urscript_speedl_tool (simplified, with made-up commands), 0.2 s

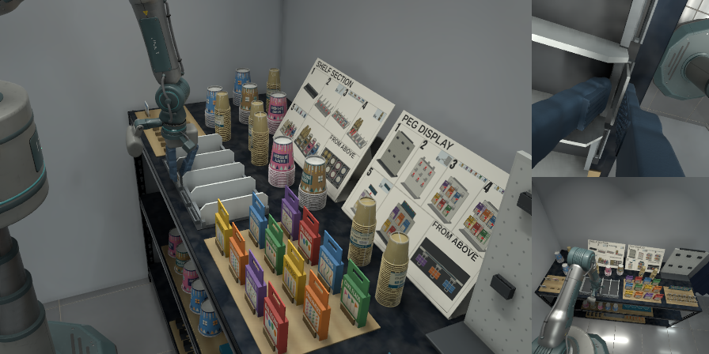R -236 715 1212, -5 100 7, -92 -2 -39, 12. Base. Camera 746, 1 51 86, 100 -2 0

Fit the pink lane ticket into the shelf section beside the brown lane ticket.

speedl(in_tool([0.000, 0.000, 0.000, 0.00, 0.00, 0.00]), a=5)
rq_move(221)
set_base([0.000, 0.000, 0.00])
